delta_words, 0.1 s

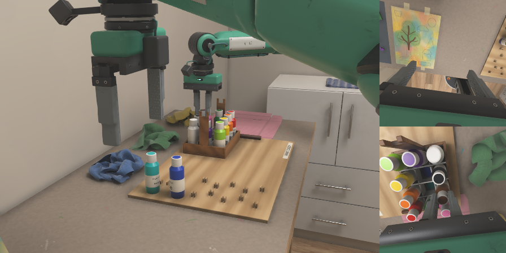R 37 307 1136, 0 100 0, -93 0 37, 23. L -74 143 481, 0 100 0, 37 0 93, 110. Base. Camera 1242, 0 30 95, 100 1 0

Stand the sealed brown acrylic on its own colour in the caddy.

R down 7 tipaway 0 close 9 L right 0 tipaway 0 B500500500
